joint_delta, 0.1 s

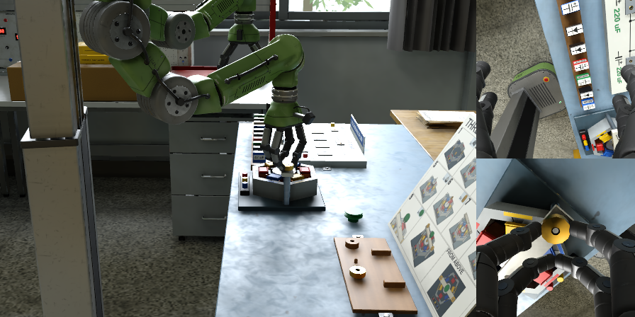R joints -25 -20 44 83 128 137 -58, 394 -50 118, 0 0 -100, -85 -52 1, 23, tips 18 -20 147, 18 20 147, -18 5 142, -18 -7 142. L joints 38 -20 78 58 114 155 -133, 390 442 241, 0 0 -100, 88 -48 0, 126, tips 18 74 147, 18 -74 147, -18 -74 147, -18 74 147. Torso joints 806. Base. Camera 66 -1301 574, 16 93 -33, 98 -17 0

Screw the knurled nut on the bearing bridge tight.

R501538451521487517771485t500518493i500475490m500490495r500510495 B500500500
